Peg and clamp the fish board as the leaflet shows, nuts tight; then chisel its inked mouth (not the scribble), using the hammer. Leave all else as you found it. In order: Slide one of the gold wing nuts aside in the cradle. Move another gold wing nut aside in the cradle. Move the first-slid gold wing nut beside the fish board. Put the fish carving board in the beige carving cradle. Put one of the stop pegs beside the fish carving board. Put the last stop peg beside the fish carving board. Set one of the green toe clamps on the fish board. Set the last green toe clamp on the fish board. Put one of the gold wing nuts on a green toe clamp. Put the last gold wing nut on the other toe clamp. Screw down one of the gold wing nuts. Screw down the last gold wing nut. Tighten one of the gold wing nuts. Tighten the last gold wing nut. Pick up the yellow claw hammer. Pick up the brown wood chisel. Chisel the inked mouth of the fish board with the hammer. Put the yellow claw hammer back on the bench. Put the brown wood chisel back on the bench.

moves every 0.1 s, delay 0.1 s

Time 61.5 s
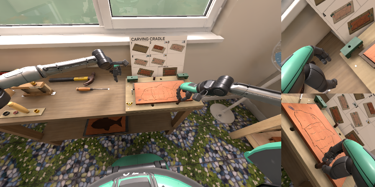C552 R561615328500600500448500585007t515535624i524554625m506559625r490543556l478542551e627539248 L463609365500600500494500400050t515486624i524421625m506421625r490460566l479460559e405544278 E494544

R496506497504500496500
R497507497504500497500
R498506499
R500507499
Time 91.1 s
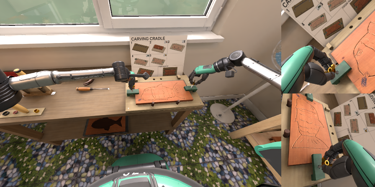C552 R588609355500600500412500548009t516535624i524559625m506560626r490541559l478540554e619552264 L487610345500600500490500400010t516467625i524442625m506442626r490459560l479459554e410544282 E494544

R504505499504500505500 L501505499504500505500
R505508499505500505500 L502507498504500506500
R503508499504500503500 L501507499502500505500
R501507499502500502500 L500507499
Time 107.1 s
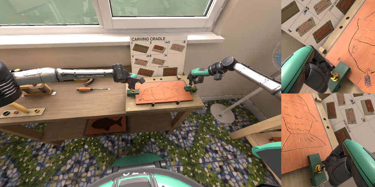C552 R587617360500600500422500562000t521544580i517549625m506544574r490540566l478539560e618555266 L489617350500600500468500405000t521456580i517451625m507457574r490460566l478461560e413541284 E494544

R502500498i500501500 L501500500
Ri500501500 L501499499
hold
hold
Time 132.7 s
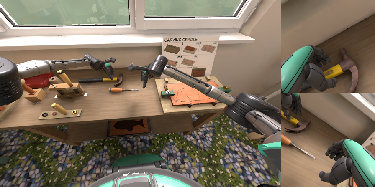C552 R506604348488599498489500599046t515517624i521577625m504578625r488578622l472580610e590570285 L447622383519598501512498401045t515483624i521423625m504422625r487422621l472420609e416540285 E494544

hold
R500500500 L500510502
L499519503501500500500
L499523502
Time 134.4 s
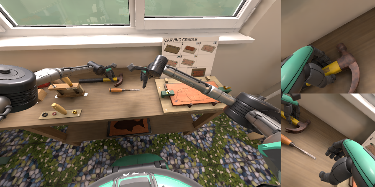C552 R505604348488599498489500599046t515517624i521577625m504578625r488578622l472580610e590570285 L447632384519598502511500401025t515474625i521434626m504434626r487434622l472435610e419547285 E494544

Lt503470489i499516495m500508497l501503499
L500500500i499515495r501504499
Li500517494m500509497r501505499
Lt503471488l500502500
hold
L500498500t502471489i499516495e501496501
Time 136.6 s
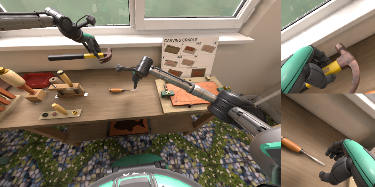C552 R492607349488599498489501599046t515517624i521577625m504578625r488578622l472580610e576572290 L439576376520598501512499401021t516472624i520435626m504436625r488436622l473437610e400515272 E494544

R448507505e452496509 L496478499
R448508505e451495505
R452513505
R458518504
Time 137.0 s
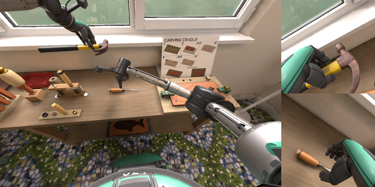C552 R467610352488599498489501599046t515517624i521577625m504578625r488578622l472580610e555571294 L437563376520598501511499401021t516472624i520435625m504436625r488436622l473437610e400512271 E494544

R475523502
R491524500
R501516500
hold
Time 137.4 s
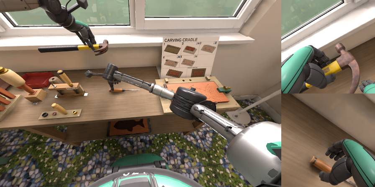C552 R456619353489599498489501599046t515517624i521578625m504578625r488578622l472580610e542571292 L437564376520598501511499401021t516472624i520435625m504436625r488436622l473437610e400512271 E494544

R501500499
Lt498476491i500515495r500503499
hold
hold
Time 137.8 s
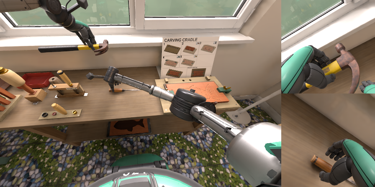C552 R456621353488599498489500599046t515517624i521577625m504578625r488578622l472580610e542572291 L437564376520598501511499401021t516472624i520435625m504436625r488436622l473437610e400512271 E494544

R500503503
R500508506
R500512505501500500500
R500514502
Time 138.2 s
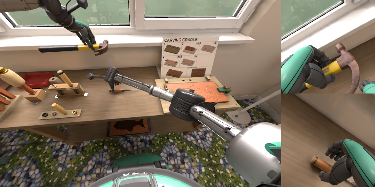C552 R456623354488599498489500599046t515517624i521578625m504578625r488578622l472580610e541572291 L437564376520598501511499401021t516472624i520435625m504435625r487436622l472437610e400512271 E494544

R500515499
R500514498e500499501
R501508499
hold
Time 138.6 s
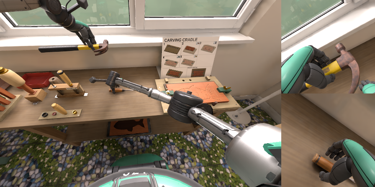C552 R456629355488599499489500599046t515517624i521577625m504578625r488578622l472580610e540573290 L437564376520598501511499401021t516472624i520435625m504435625r487436622l472437610e400512271 E494544

hold
R500499499
Rt500502500i500498500m500497500r500497500l500499500
Rt500508500i500492500m500491500r500491500l500494500
Rt500511500i500489500m500488500r500488500l500490500
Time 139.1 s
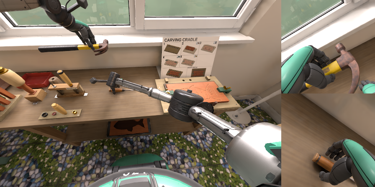C552 R456630355488599499489500599045t515517624i521577625m504577625r488577622l472580610e540573291 L437563376520598501511499401021t516472624i520435625m504435625r487436622l472437610e400512271 E494544

Rt500511500i500489500m500488500r500488500l500490499 Lt498476492l499502500
Rt500510500i500490500m500494500r500494500l500489499
Rt500498500i500495500m500499499r500499500l500495500
Rt500505498i499498499m500497498r500498499l501494500
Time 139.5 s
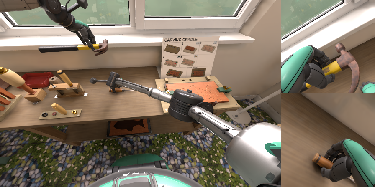C552 R456630355488599499489499599024t515526625i521565626m504565626r488565622l472567609e540573291 L437564376520598501511499401021t515472624i520435625m504436625r487436622l471438610e400512271 E494544

Rt501518494i499493497m500494498r500497499
Rt503529490i499489496m500493498r500496499
Rt503530489i500486495m500492497r500496499
Ri500484495m500491497r500495498
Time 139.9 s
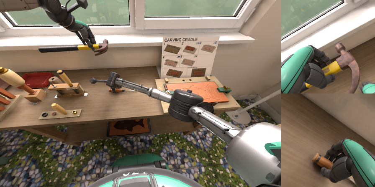C552 R456630355488599499489500599022t516528624i521565625m504565625r488564622l473562609e540573291 L437564376520598501511499401021t515472624i520435625m504436625r487436622l471438610e400512271 E494544

Rm501490497
Lt498476492m501506498l501501499
Rr501496499
Rt500527490i499485495m500491497r501497499
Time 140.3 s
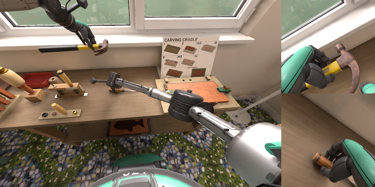C552 R456630355488599499489500599021t517528624i522565625m504564626r487563621l473561609e540573291 L437564376520598501511499401021t515472624i520435625m504436625r487436622l472438610e400512271 E494544

R500497499t500526491m500492497
R500489499t500525491i499486495
R501481499
R503476499t499524492 Lt498477492i500514496
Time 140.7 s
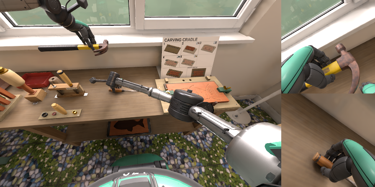C552 R456628355488599499489500599021t517528624i522565625m504564626r488563621l473561609e541572291 L437564376520598501511499401022t515472624i520436625m504436625r487436622l472437609e400512271 E494544

R506475499
R513472497
R522468496
R530462496e534491508
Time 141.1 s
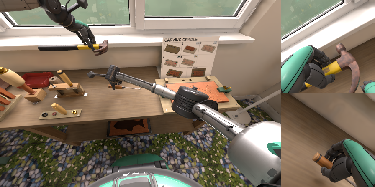C552 R458618354488599499489499599022t516528624i522564625m504564626r488563621l473561609e545571293 L437564376520598501511499401022t515472624i520436626m504436625r487436622l472437609e400512271 E494544

R534458495499499501500
R536458494498499506500
R536462494496498511500 Lt498478492i500513495m500505498l501501500
R530472496496498515500
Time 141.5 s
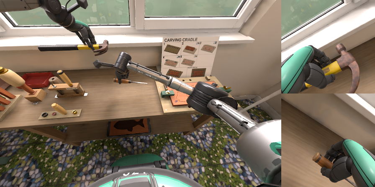C552 R472602353484599499488499599022t516528624i522564625m504564626r488563621l473561609e561568295 L437564376520598501511499401022t515472624i520436626m504436625r487436622l472437609e400512271 E494544

R523481497495497518500
R518488498495497519500
R515490498495497519500t500526491i499487496r500497499 L501497498t499476492
R514492498495497519500e526507484 L505496495497498498500
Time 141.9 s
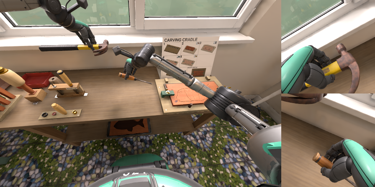C552 R481593351461592491484503599022t516528624i522564625m504564626r488564621l473561609e577571291 L437564376520598501511499401022t514473624i521436625m504436625r487436622l472437609e400512271 E494544

R514493498496497519500e525506484 L510495492494496495500
R514493498496498519500 L515495490491494493500t500475491m500506498l500501500
R513494497495498519500 L517496488489493492500
R513493498495497519500 L518495487488492491500
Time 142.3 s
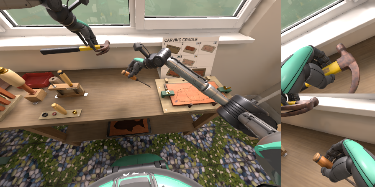C552 R486590351438576484479504598021t516528624i521565625m504564626r488564621l473561609e587574284 L440563373526596494516490402022t514473624i521436625m504436625r487436622l472436610e401511271 E494544

R513494498496497519500 L518495486488492491500
R513494498496497519500 L518496486488492491500
R512494497496497519500 L518496486488493491500
R512494497495498519500 L518496487489493491500
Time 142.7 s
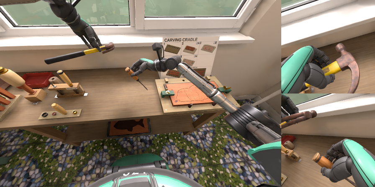C552 R490586350420555476474504596021t516528624i521565625m504564626r488564621l473561609e593578277 L449562367540590482525471408021t515472624i521435625m504435626r487436622l472436610e403511273 E494544

R512495498495498519500 L517496487489493492500
R512495498496497519500 L514497489490494493500
R511494498496497519500 L511497491493495494500
R511494497495497519500 L506497495496497496500
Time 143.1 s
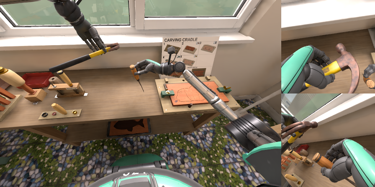C552 R495583349409530470470503595021t516528624i521565625m504564626r488564621l473561609e593583270 L456561362553581473529453417021t515472624i521435625m504435626r487436622l472436610e404512275 E494544

R510495497495497519500 Le501497499
R508495497496498516500 L499497499
R506496498497498513500
R504497498499499508500t499525491
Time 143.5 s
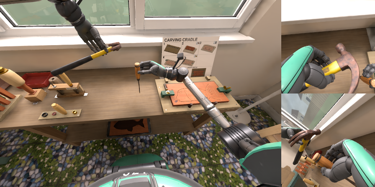C552 R499580348406503466466501594021t516528624i521565625m504564626r488564621l473561609e587590265 L458561361556578472530449419021t515472624i521435625m504435626r487436622l472436610e405511275 E494544

Lt500476492i500515495l501503499
hold
hold
Ll500501500
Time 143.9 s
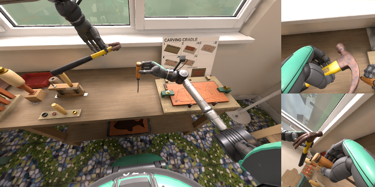C552 R500579348406496465465499594021t515528624i521564625m504564626r488564621l473561609e585592264 L458561361556578472530449419021t515472624i521435625m504435626r487436622l472437609e405511275 E494544

hold
hold
hold
R500496498e497498499 L500494499e498505501
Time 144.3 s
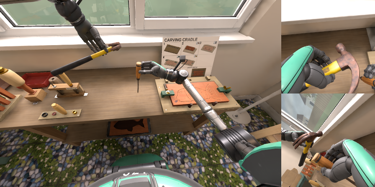C552 R500579348406496465465499594021t515528624i521564625m504564626r488564621l473561609e585592264 L458561361556578472530449419021t515472624i521435625m504435626r487436622l472436609e405511275 E494544

R500489498e490495497 L501486498501500500500e496512502
R500479498e484489495 L500477498e498512502
R500473498e482484496 L499471498e502509502
R500471498e484481497 L499469499e507506503
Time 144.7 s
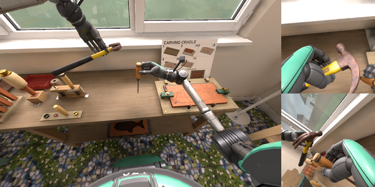C551 R500579349406496465465499594021t515528624i521564625m504564626r488564621l473561609e582594264 L458560362556578472530450419021t515472624i521435625m504435626r487436622l472436610e404519276 E494544

R500476499e486480497 L500474500e509503503
R500479500e487480497 L501477500e510501502
R500482500e486480497 L501480500e511501502
R500488499e485481496 L500486500500500500500e512503502
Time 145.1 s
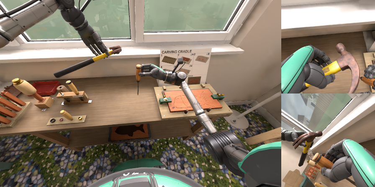C549 R499579353406496465465499594021t515528624i521564625m504564626r488564621l473561609e575597267 L457561366556578472530450419021t515472624i521435625m504435626r487436622l472436609e406531282 E494544

Re489490497 L500495500e510509502
R500500499 Le505509501
hold
L500495500
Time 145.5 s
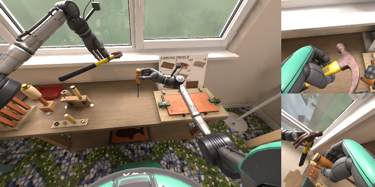C548 R499583356406496465465499594021t515528624i521564625m504564626r488564621l473561609e571598268 L457565369556578472530449419021t515472624i521435625m504435626r487436622l472436610e410541285 E494544

hold
Rt500525491r500498500 Lt501477492m501507497l501502499 B500500498
B500500490
B499500476
